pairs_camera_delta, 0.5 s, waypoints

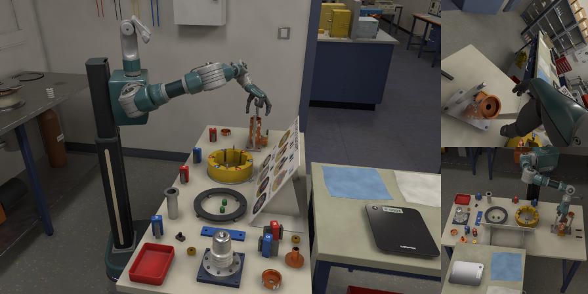R 179 -171 1663, -5 96 29, 97 12 -22, 78, tips 15 -1 124, 24 93 126, 7 93 126, -10 41 60, -22 41 54. Base. Camera 1601, 0 -89 -46

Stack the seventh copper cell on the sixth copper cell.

position x=+1 y=+67 z=-131 rotation rx=+0.0 ry=+6.3 rz=+3.1 grip=+2 thumb thumb_x=+0 thumb_y=+0 thumb_z=+0 index index_x=+0 index_y=+1 index_z=+0 middle middle_x=+0 middle_y=+2 middle_z=+0 ring ring_x=+0 ring_y=-1 ring_z=+6 little little_x=+0 little_y=-1 little_z=+5 | base forward=+0 left=+0 turn_left=+0.0
